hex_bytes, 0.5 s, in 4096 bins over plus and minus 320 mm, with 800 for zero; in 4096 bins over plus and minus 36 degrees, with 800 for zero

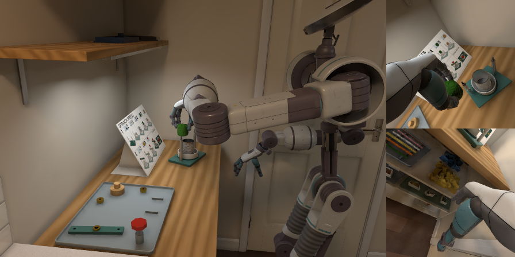R 358 802 1594, 10 99 5, -97 8 23, 119, tips 21 -14 152, 30 130 154, 6 130 154. L -36 459 1436, -1 100 0, 78 0 -63, 51, tips 22 -21 153, 30 -93 155, 6 -93 155. Base. Camera 1555, 1 31 95, 100 -3 0

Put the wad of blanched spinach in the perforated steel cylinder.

800800800800800800000800800800800800800800800800A646E28107FE80094AB0C800800800800800800800800800800800800
